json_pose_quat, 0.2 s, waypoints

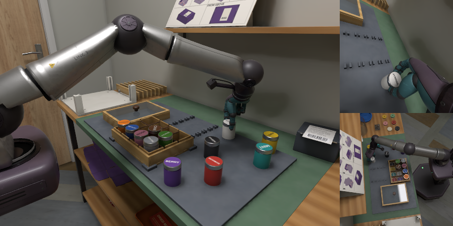R 718 -139 70, 0 0 -100, 71 71 0, 41, tips 15 16 124, 24 73 126, 7 72 125, -10 40 62, -21 40 56. Base. Camera 93 -549 394, 59 72 -37, 77 -64 -1
{"arm": {"position": [0.718, -0.139, 0.070], "rotation": [0.002, 0.381, 0.924, 0.001], "gripper": 0.041, "thumb": [0.015, 0.016, 0.124], "index": [0.024, 0.073, 0.126], "middle": [0.007, 0.072, 0.125], "ring": [-0.010, 0.040, 0.062], "little": [-0.021, 0.040, 0.056]}, "base": [0.000, 0.000, 0.000]}

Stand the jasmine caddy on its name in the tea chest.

{"arm": {"position": [0.701, -0.126, 0.154], "rotation": [-0.002, 0.381, 0.924, 0.000], "gripper": 0.027, "thumb": [0.016, 0.032, 0.122], "index": [0.023, 0.064, 0.124], "middle": [0.006, 0.065, 0.123], "ring": [-0.010, 0.041, 0.058], "little": [-0.021, 0.040, 0.055]}}
